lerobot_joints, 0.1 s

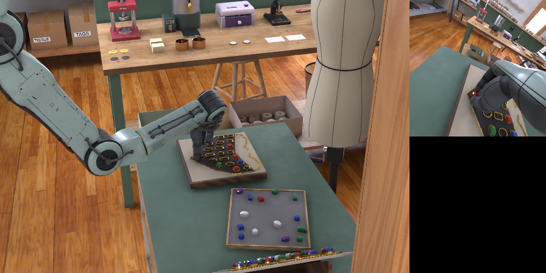R joints -11 23 78 35 -85 -53, 609 235 46, -11 5 -99, 37 93 1, 5, tips 20 38 148, 21 71 150, 8 52 85, -13 49 75. Torso joints 766. Camera 53 -1232 993, 32 81 -49, 92 -39 -3
{"j1.pos": -10.8, "j2.pos": 23.0, "j3.pos": 78.1, "j4.pos": 34.7, "j5.pos": -84.8, "j6.pos": -53.2, "grip.pos": 4, "thumb_x.pos": 19.7, "thumb_y.pos": 38.1, "thumb_z.pos": 148.2, "index_x.pos": 21.3, "index_y.pos": 71.3, "index_z.pos": 150.1, "middle_x.pos": 8.4, "middle_y.pos": 52.3, "middle_z.pos": 84.5, "ring_x.pos": -13.4, "ring_y.pos": 49.3, "ring_z.pos": 74.8, "t1.pos": 766.4}

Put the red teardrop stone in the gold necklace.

{"j1.pos": -10.8, "j2.pos": 23.0, "j3.pos": 77.9, "j4.pos": 34.6, "j5.pos": -84.6, "j6.pos": -53.3, "grip.pos": 1, "thumb_x.pos": 20.7, "thumb_y.pos": 40.1, "thumb_z.pos": 148.2, "index_x.pos": 21.3, "index_y.pos": 70.3, "index_z.pos": 150.1, "middle_x.pos": 8.3, "middle_y.pos": 51.9, "middle_z.pos": 85.1, "ring_x.pos": -13.4, "ring_y.pos": 49.3, "ring_z.pos": 74.7, "t1.pos": 766.4}
